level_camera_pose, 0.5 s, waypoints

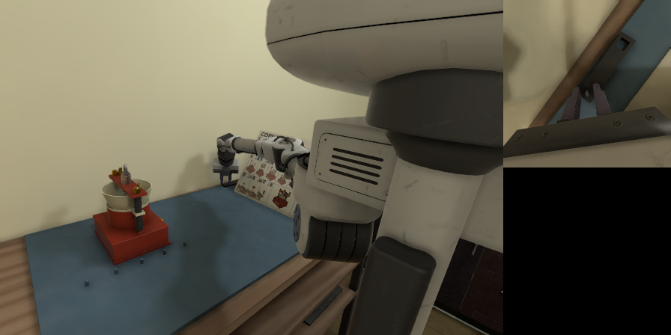R -92 426 1105, -2 91 41, 100 0 7, 24. Base. Camera 1362, 2 30 95, 100 -7 0
R477607526498591541600500507024 B500500500

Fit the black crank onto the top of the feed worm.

R477606526498592540600500507000
